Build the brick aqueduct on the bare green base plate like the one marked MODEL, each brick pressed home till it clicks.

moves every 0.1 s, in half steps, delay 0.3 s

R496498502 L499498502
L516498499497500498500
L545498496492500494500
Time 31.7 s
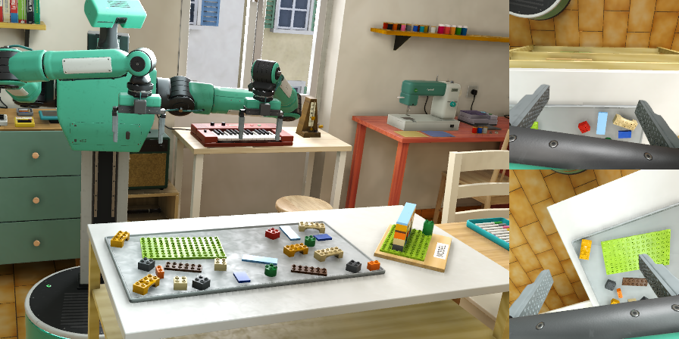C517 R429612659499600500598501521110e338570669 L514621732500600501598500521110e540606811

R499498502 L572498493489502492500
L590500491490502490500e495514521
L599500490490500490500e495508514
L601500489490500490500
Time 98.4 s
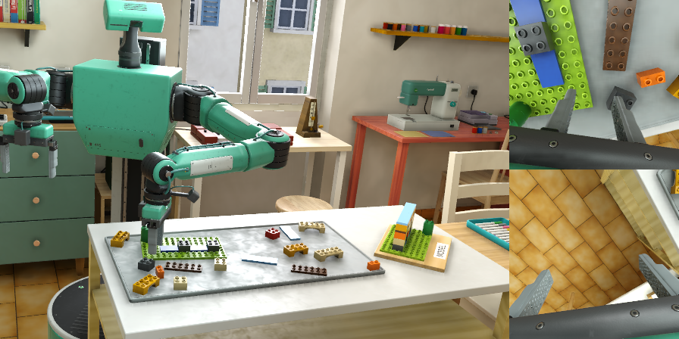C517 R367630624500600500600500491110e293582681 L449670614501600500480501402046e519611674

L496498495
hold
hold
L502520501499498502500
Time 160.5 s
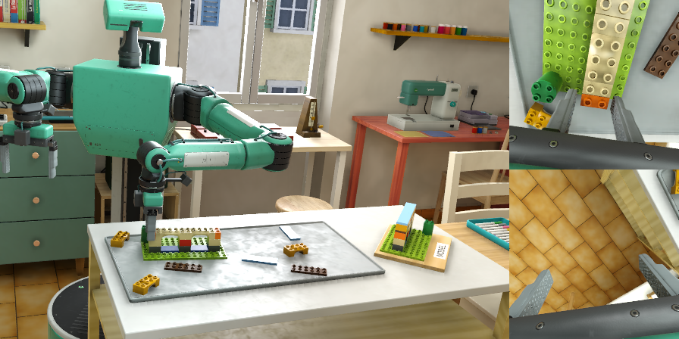C517 R367630624500600500600500491110e293582681 L445668629501600500522500402046e524614678

L499476502
L503458500e498480496
L524450483500506500500e504474501
L550456465500512500500e514474508
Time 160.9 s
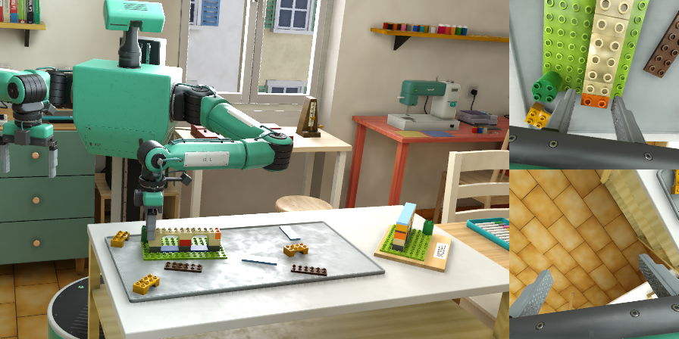C517 R367630624500600500600500491110e293582681 L445666629501600500522500402046e524613678

L567482452500516500500
L574510445500518500500
L574530445500518500500
L569542449500516500500
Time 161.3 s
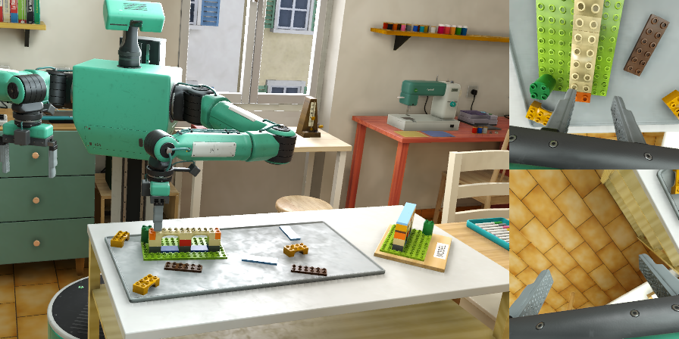C517 R367630624500600500600500491110e293583681 L454658623501600500515500401046e527608679

L553546464498516499500
L534542477498516499500
L515526489498510499500
hold
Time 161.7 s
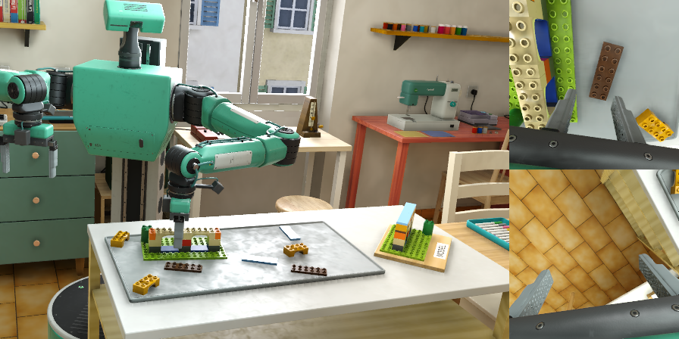C517 R367630624500600500600500491110e293582681 L468666612500600501502501400046e529611682

hold
hold
hold
L499524502
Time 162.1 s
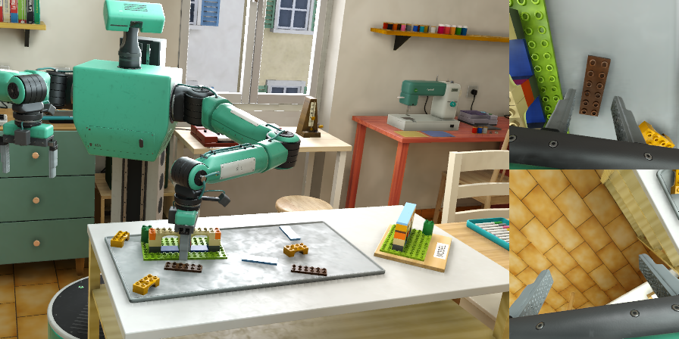C517 R367630624500600500600500491110e293582681 L470670610501600500498500400046e530613682

L499548502
L499550504
L499532502e496508499
L499514502
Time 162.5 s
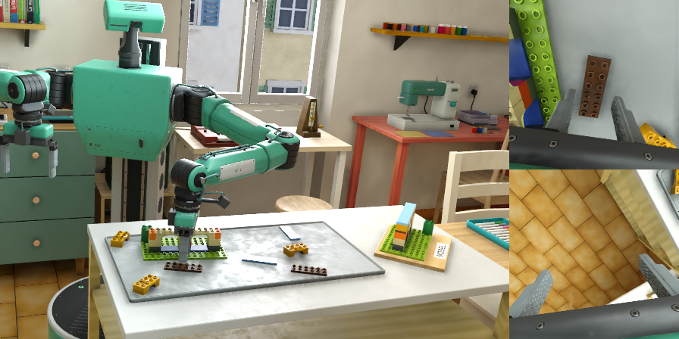C517 R367630624500600500600500491110e293582681 L470675610501600500498500400046e529615682

hold
hold
L499498502500500500460
L499496502500500500460
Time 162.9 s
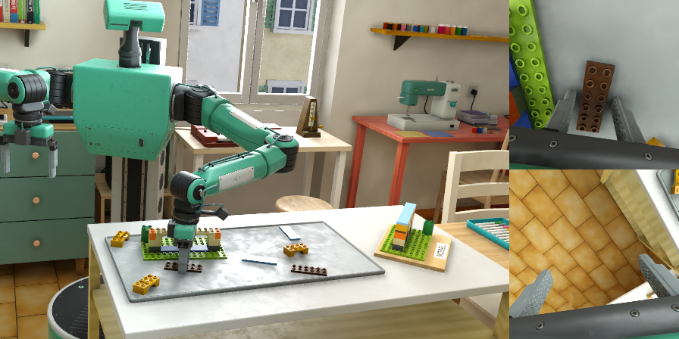C517 R367630624500600500600500491110e293582681 L470679610501600500498500400046e529616682

L499496502500500500461
hold
hold
hold
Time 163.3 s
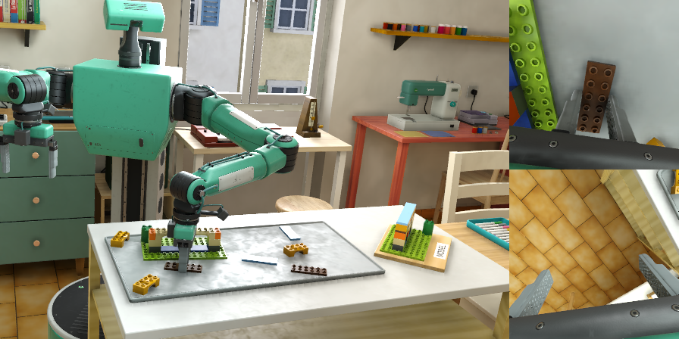C517 R367630624500600500600500491110e293582681 L470679610501600500498500400031e529616682

L500486503
L498470506500498500500
L491444516500492500500
L479424529500486500500
L470418545500484500500
L465426556500484500500
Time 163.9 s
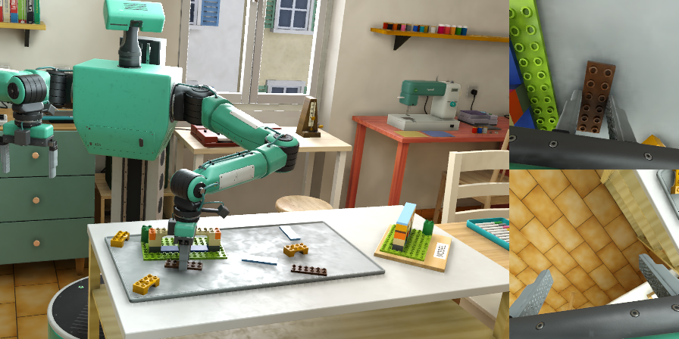C517 R367630624500600500600500491110e293582681 L470676611501600500499501400031e530614682

L459436564500484500500
L455452569502484501500e503482502
L458482561502484501500e502492501
L468510548500484500500e500506500
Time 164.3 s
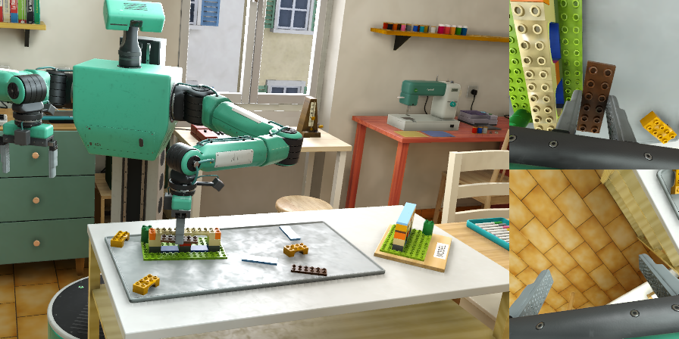C517 R367630624500600500600500491110e293582681 L464660620501600499510499401031e532609684

L482526529e497514498
L493522510502496501500
L499512502
hold
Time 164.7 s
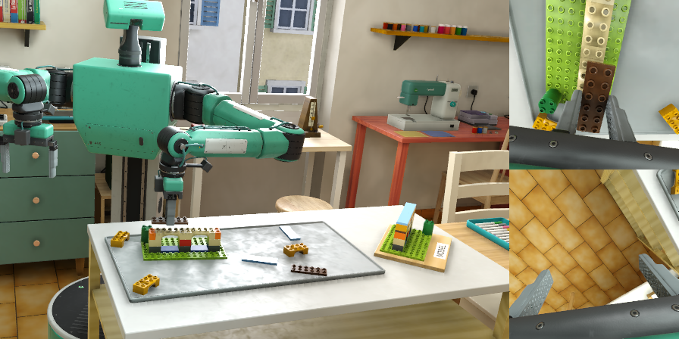C517 R367630624500600500600500491110e293582681 L456658632501600500522499402031e533609684

hold
hold
L499504502500500497500
L499508502
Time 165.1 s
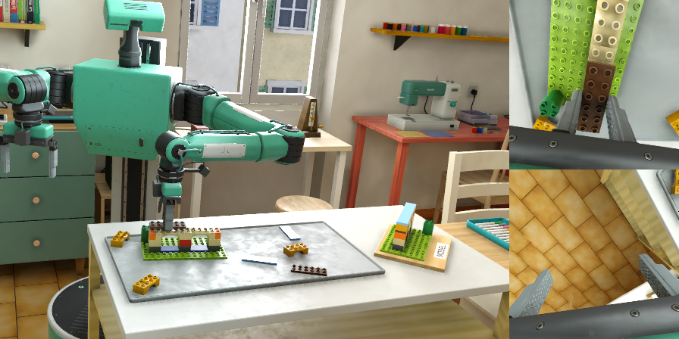C517 R367630624500600500600500491110e293582681 L456660632500600500522500403031e533610685

L499510502
L499508502
hold
L498502503
hold
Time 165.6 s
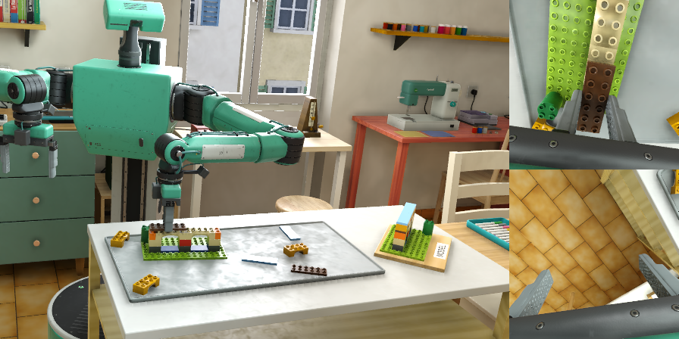C517 R367630624500600500600500491110e293582681 L456662632501600500522500403031e532610684

hold
L499498504
L499494504
L499496502
L499500502
hold
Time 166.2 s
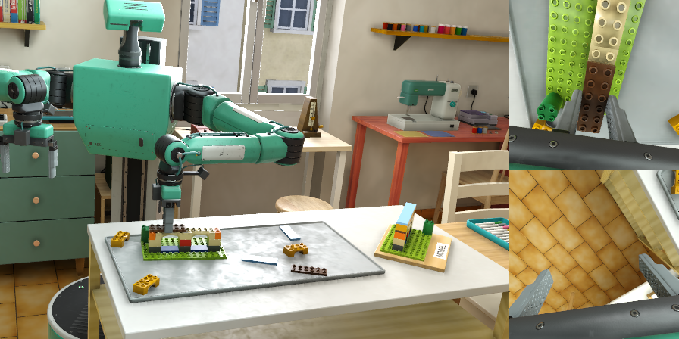C517 R367630624500600500600500491110e293582681 L456662632501600500522500403031e533610684

L499502502
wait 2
L499500502500500500510
L499500502500500500507
hold
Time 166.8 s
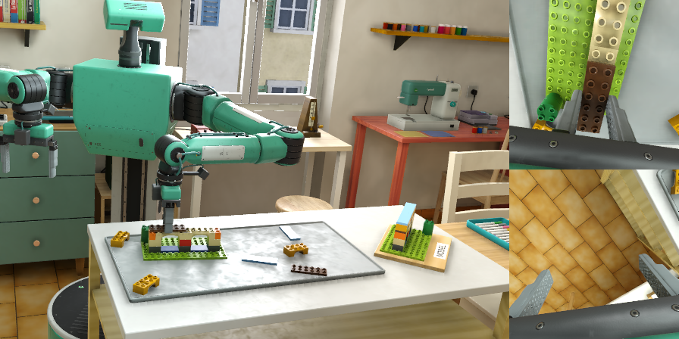C517 R367630624500600500600500491110e293582681 L456663632501600500522500402031e532611684

hold
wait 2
L499490502
L499476502
L499472502
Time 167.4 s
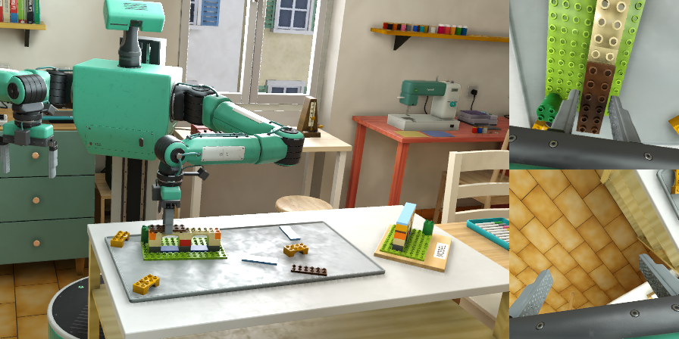C517 R367630624500600500600500491110e293582681 L456663632501600500522500402038e532611684

L498482503
hold
hold
L499498502499500502472
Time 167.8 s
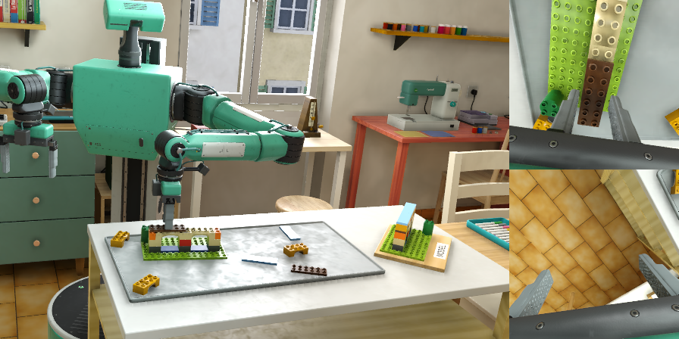C517 R367630624500600500600500491110e293582681 L456659632501600500522500403038e532609684

hold
L500498503500500500500
hold
hold
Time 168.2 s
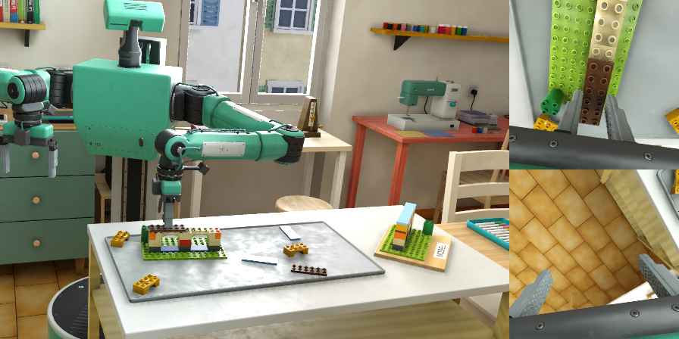C517 R367630624500600500600500491110e293582681 L456659632500600500522500402010e533609684

L499504502
L499512502
L499524502
L499532502
L499542502
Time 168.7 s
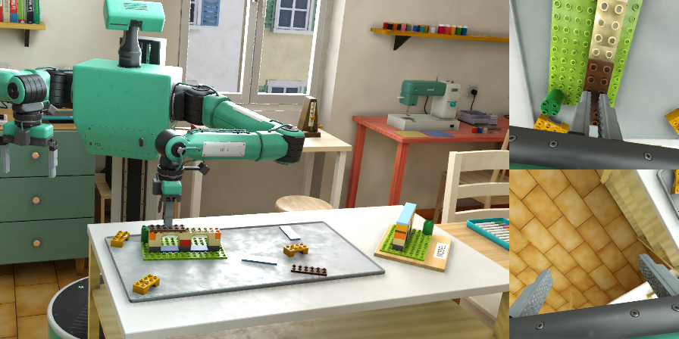C517 R367630624500600500600500491110e293582681 L456660632501600500522500402010e533610684

L499550502
L500548503
hold
hold
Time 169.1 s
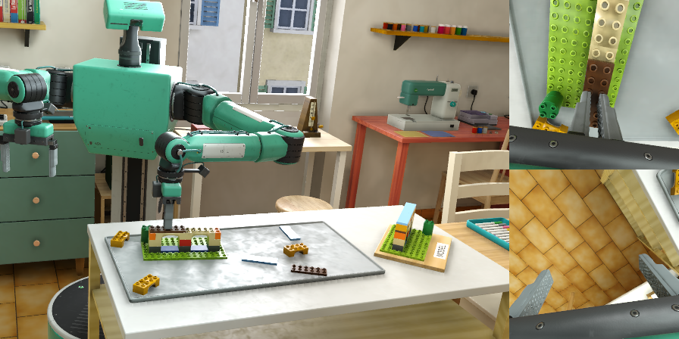C517 R367630625500600500600500491110e294582681 L456661632500600499522499403010e533611684

hold
L499518502
L503490502e502492501
L526474499500504500500e517484515
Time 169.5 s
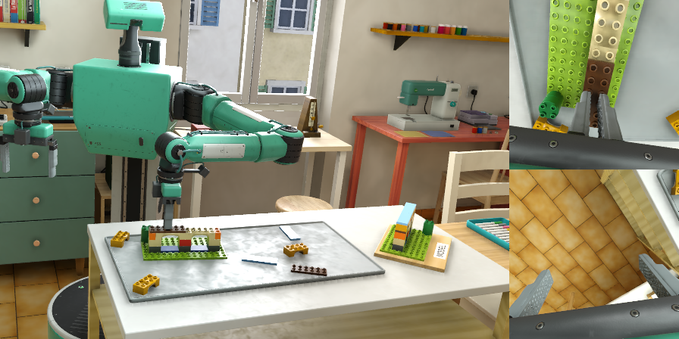C517 R367630625500600500600500491110e294582681 L456661632501600500522499403010e532611684

L554466497499508502536e528478525
L584476499499510502500
L603490493498510499500
L611500489498508499500
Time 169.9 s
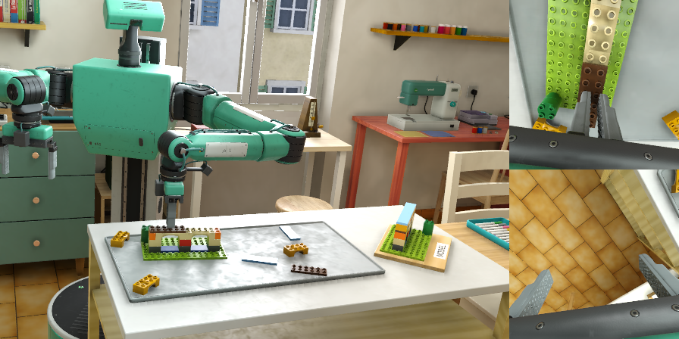C517 R367630624500600500600500490110e293582681 L461658631501600501520501402017e536608687

L611510489500508500500
L611512489500510500500e534496549
L611514489498510499500e527494542
L609514490498510499500e524498539
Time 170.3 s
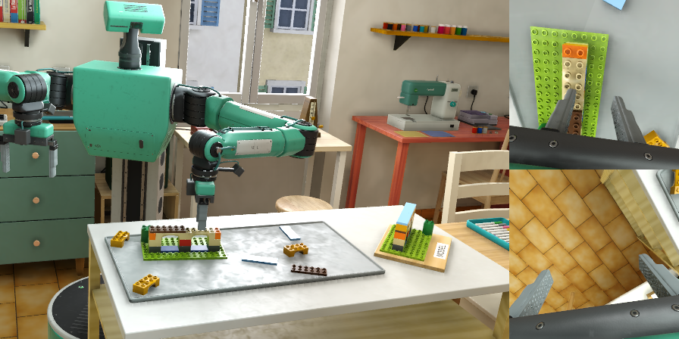C517 R367630624500600500600500491110e293583681 L484658629500600500513500401046e545608699

L609518490498510499500e520498534
L609518490501510498500e517500532
L609518490501508498500
L609518490498508499500
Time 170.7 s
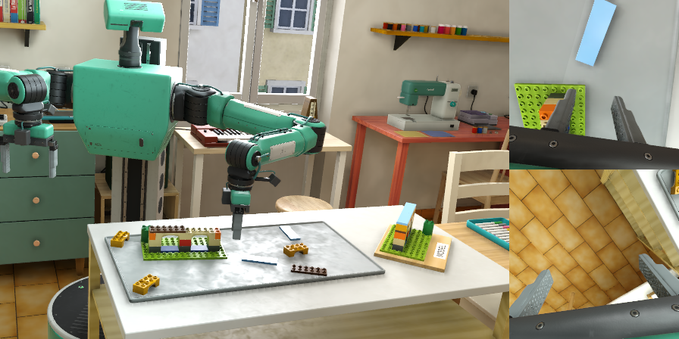C517 R367630624500600500600500491110e293582681 L507661626500600500505500400046e551606708

L609518490498510499500
L609518492498510499500
L606518490498510499500
L590518491498508499500
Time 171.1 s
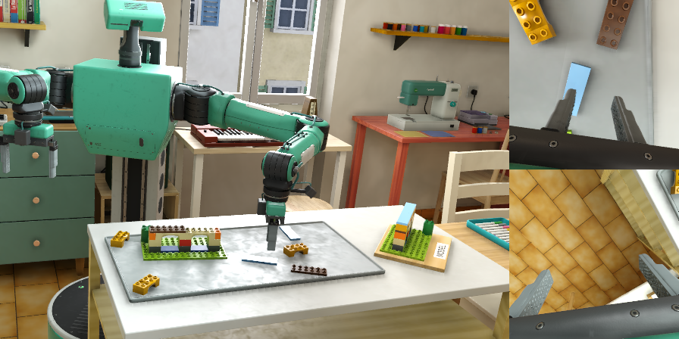C517 R367630624500600500600500491110e293582681 L531666623500600500499500400046e554607713

L568514495500508497500
L537506497
hold
L497496500500500500500
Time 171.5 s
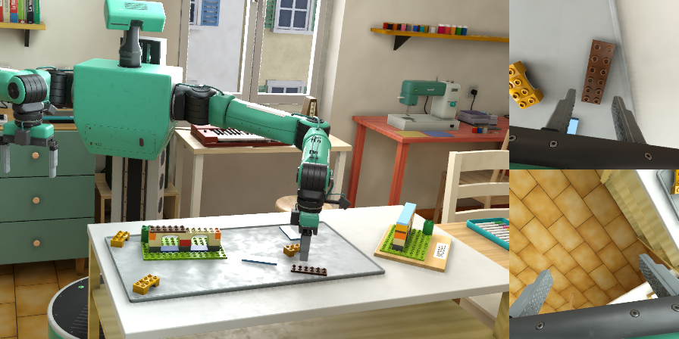C517 R367630624500600500600500491110e293582681 L550670621500600500492500400046e554608714

hold
hold
L499524502e496504495
L498548503e495508489
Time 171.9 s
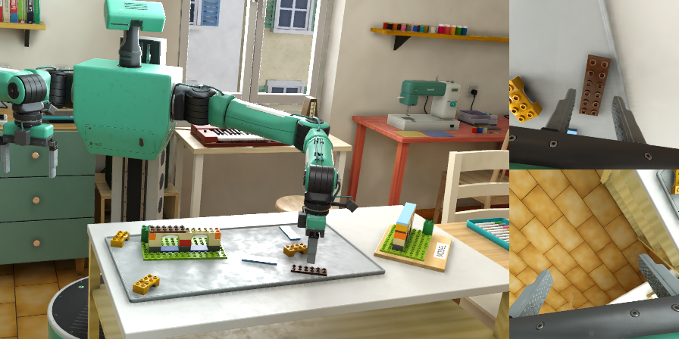C517 R367630624500600500600500491110e293582681 L552670620500600500491500400046e554608714

L498548503
L499528502
L499512502
hold
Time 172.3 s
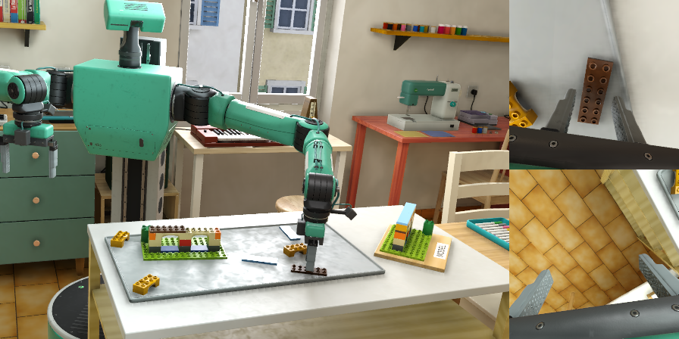C517 R367630624500600500600500491110e293582681 L552678620500600501491501400046e554609713

hold
L499498502500500500460
L500498503500500500460
L498496503498500499463
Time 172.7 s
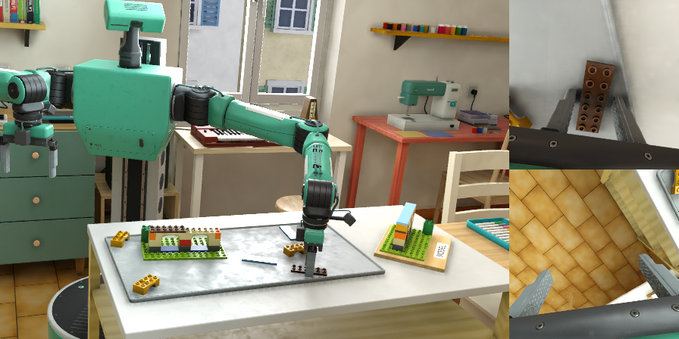C517 R367630624500600500600500491110e293582681 L552679620500600500491500400046e554610713

L498496503
L499496502500500500500
hold
hold
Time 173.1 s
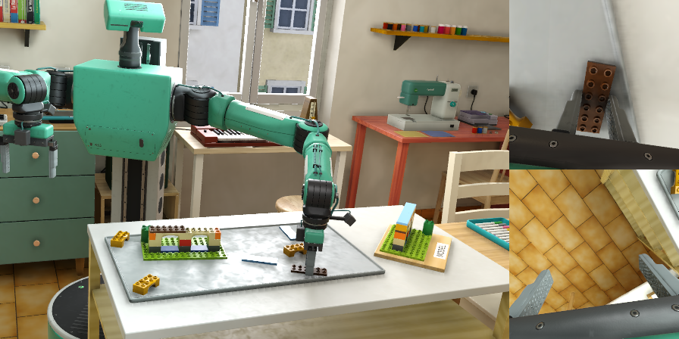C517 R367630624500600500600500491110e293582681 L552679621501600500491500400031e554610713

hold
L498486503
L495470504
L478442506500496500500
L457422511500492500500
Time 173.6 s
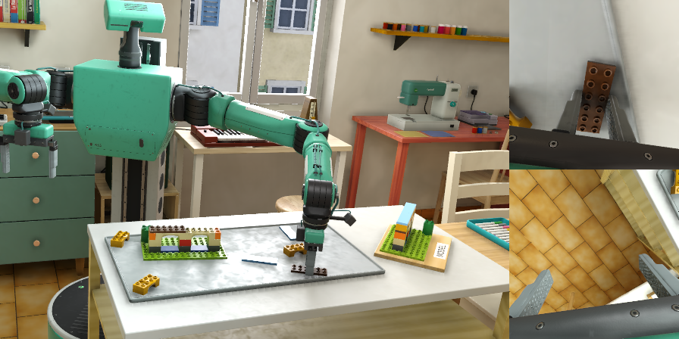C517 R367630624500600500600500491110e293582681 L552679620500600500491500400031e554610713

L436418518500490500500
L420430521500490500500
L410444522500490500500
L403450521502490501500e497486493
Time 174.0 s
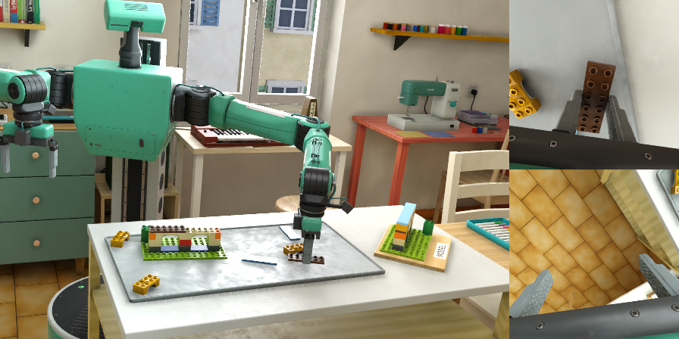C517 R367630624500600500600500491110e293582681 L546667622501600500495500400031e555607716

L401458525502488501500
L398464525502488501500
L397470527502490501500
L398474525500490503500
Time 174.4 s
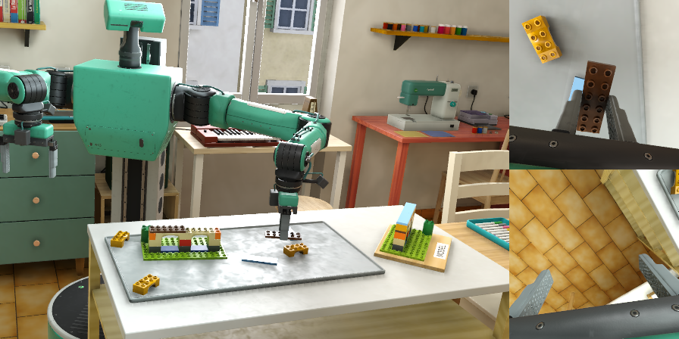C517 R367630624500600500600500491110e293582681 L528656626501600500503500400031e555604715

L395482526499490502500
L395488526500490500500
L394500527502490501500e476500455
L399514523502490501500
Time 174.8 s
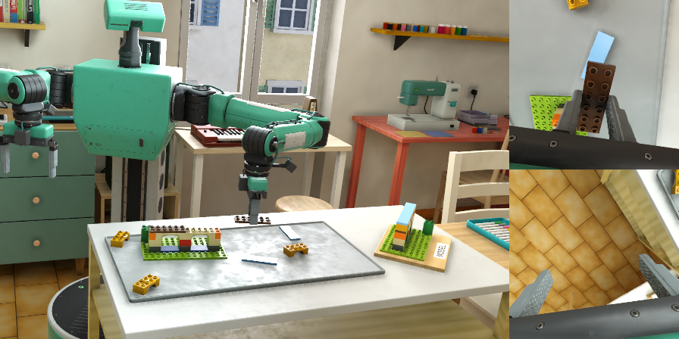C517 R367630624500600500600500491110e293582681 L507650632501600500511500401031e553604711

L420534519500490500500
L445550515500490500500
L474544508
L492528504499498502500
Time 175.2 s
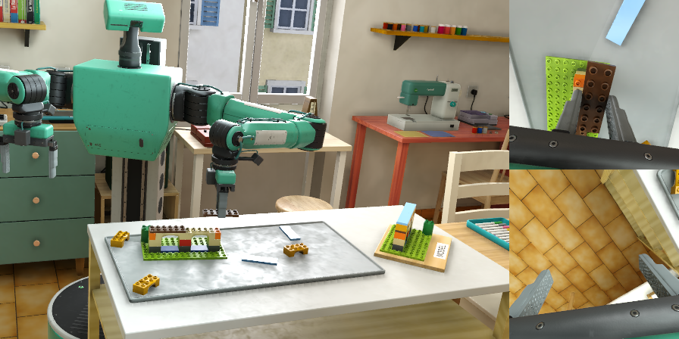C517 R367630624500600500600500491110e293582681 L486652637501600500518500402031e549605703

L499512502
hold
hold
hold
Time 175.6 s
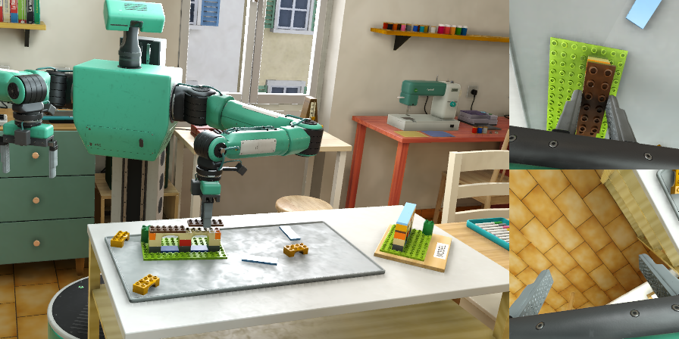C517 R367630624500600500600500491110e293582681 L481660638500600500522500402031e548608703

L493504500501498498500
L488510499
L490510500
L496506502
L498502503
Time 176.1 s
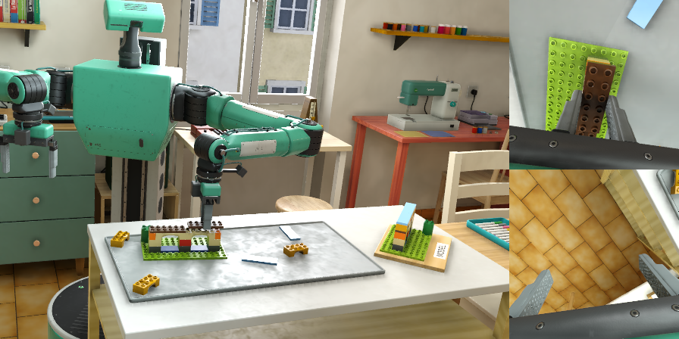C517 R367630624500600500600500491110e293582681 L480661638501600500523500403031e547608701

L499500502
L499500502
hold
hold
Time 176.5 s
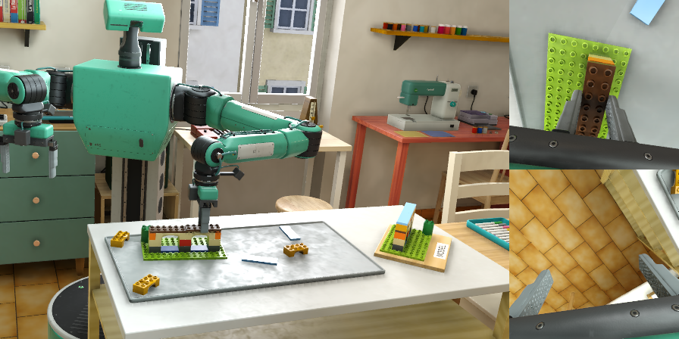C517 R367630624500600500600500491110e293582681 L479663638501600500523500403031e547609701

L499500502500500500510
L499500502500500500507
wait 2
L498490503
L498476503
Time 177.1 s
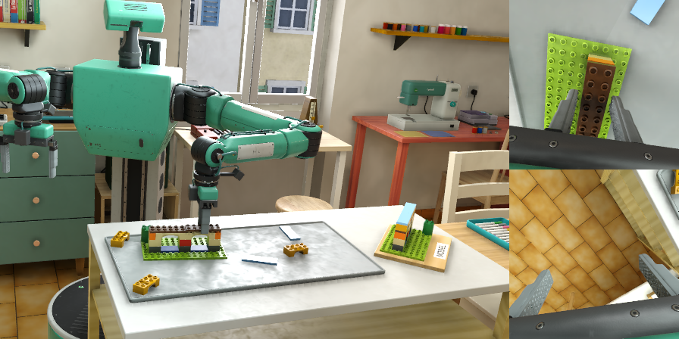C517 R367630624500600500600500491110e293582681 L479663638501600501523500403038e547609701

L499472502
L499480502
hold
hold
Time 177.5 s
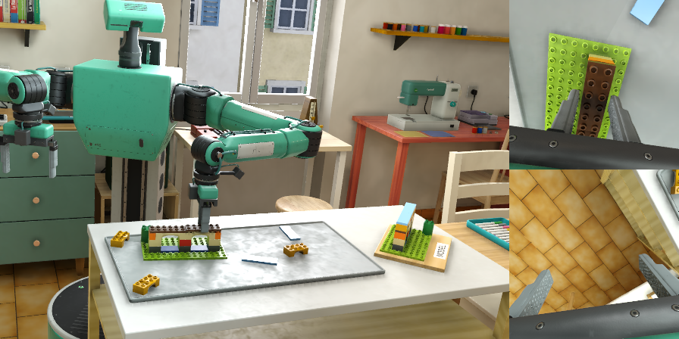C517 R367630624500600500600500491110e293582681 L479660638501600500523500403038e547608701

L498498503499500502472
hold
L499498502
hold
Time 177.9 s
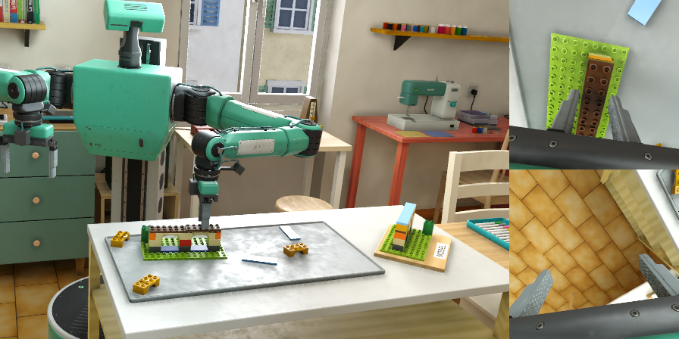C517 R367630624500600500600500491110e293582681 L479659638501600501523500403035e547608701

hold
L499504502
L498514503
L498524503
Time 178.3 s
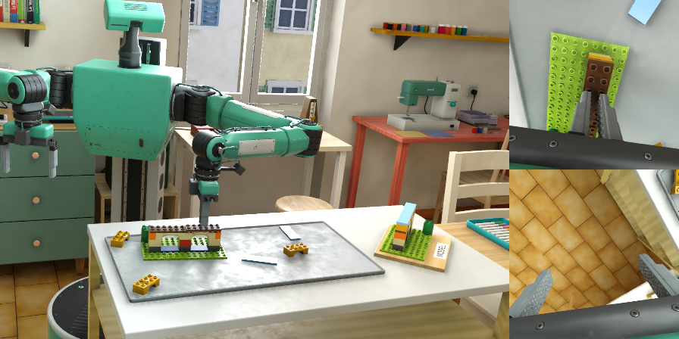C517 R367630624500600500600500491110e293582681 L479659638500600500523500403010e547608701

L499532502
L499542502
L499548502
L499546502
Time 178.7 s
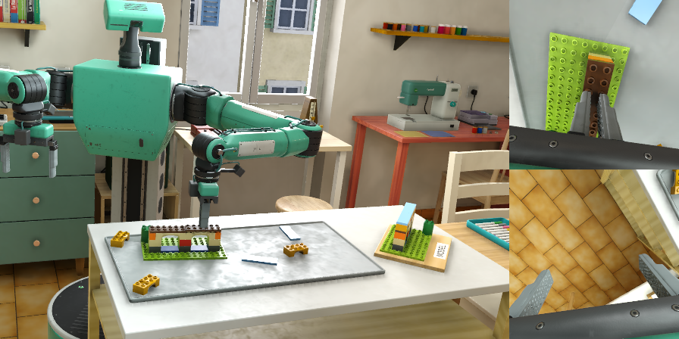C517 R367630624500600500600500491110e293582681 L479660638500600499523499403010e547609701

hold
hold
hold
L500518503e498500499
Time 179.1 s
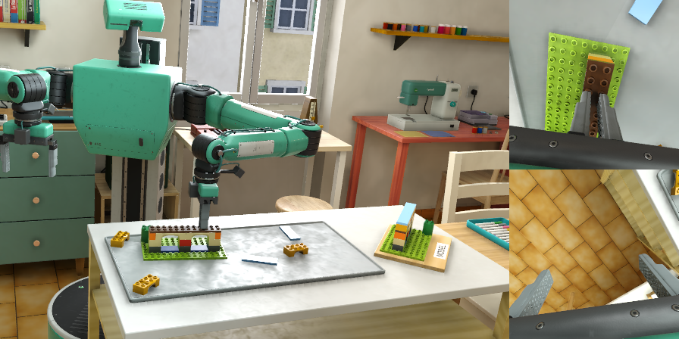C517 R366630625500600500600500491110e294582681 L479661638500600499523499403010e547609701

L496492502500498500500e498488496
L480478503500486500500
L461472506500472500536
L441474509498464499500
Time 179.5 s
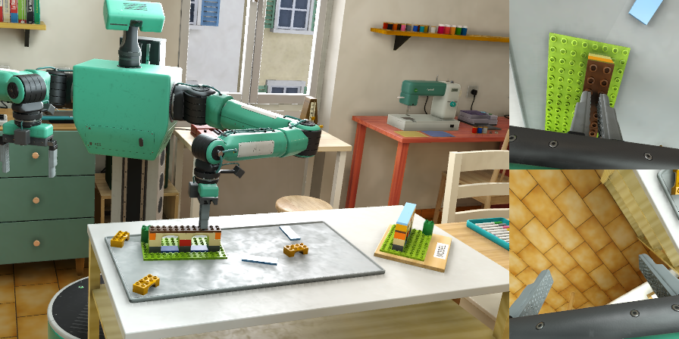C517 R367630624500600500600500491110e294583681 L479661638501600501523500403010e547608701

L430482508497464500500
L426490506499464502500
L426494506500464500500
L427494509500464500500
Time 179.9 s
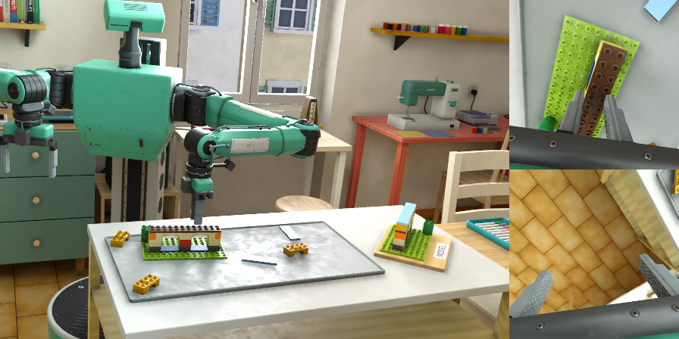C517 R367630624500600500600500490110e293582681 L471657638501600500542500409046e542607695

L425496508500464500500
L425500508500462500500
L425504508500462500500e453502456
L427506509500464500500
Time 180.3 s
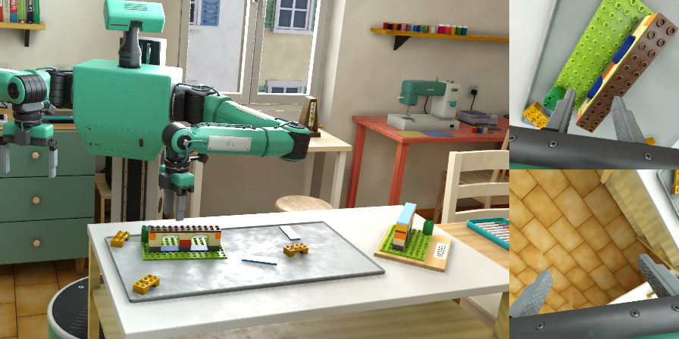C517 R367630624500600500600500491110e293582681 L456656640501600500564499423046e534609685

L428510507500464500500
L428518507500464503500
L431524507499464502500
L438532507500464500500
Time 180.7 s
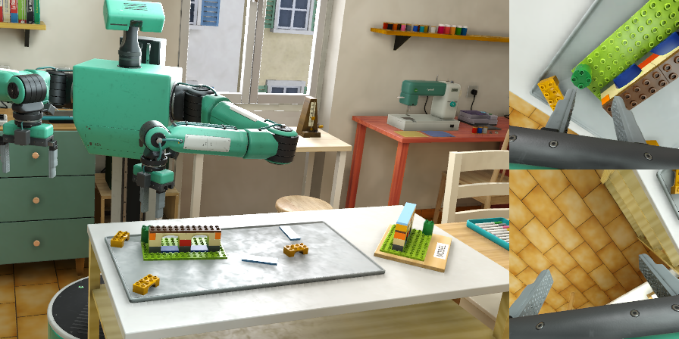C517 R367630624500600500600500491110e293582681 L440657641501600500582499443046e523609677

L446540506500464500500
L465544504499464502500
L482540504499466502500
L493524503500478500500
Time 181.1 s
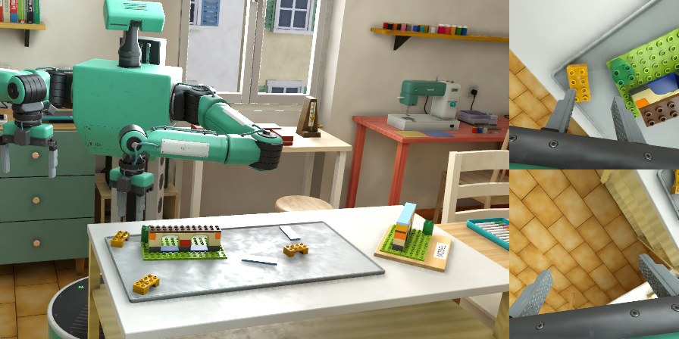C517 R367630624500600500600500491110e293582681 L427663642501600501594499467046e513614670

hold
hold
hold
L502520501e502504501
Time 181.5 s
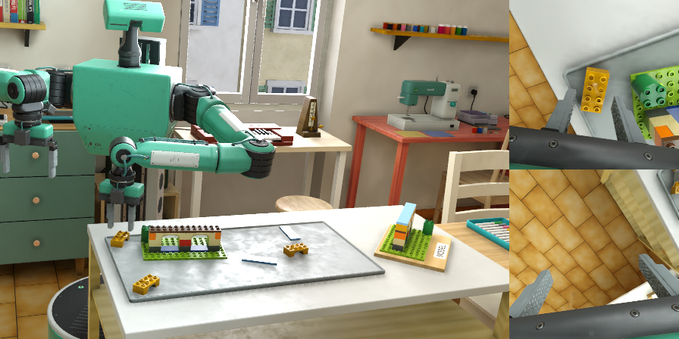C517 R367630624500600500600500491110e293582681 L423670642501600500599499486046e511618670

L503540500
L501542498
L500530500
L499514502
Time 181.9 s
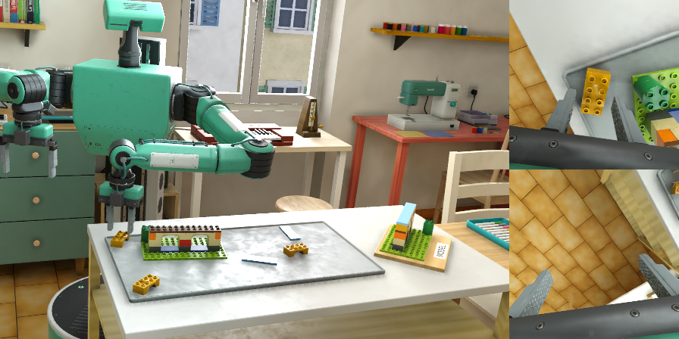C517 R367630624500600500600500491110e293582681 L423674642501600500599499486046e511619670

hold
hold
L500498503499500502460
L500500503499500502460
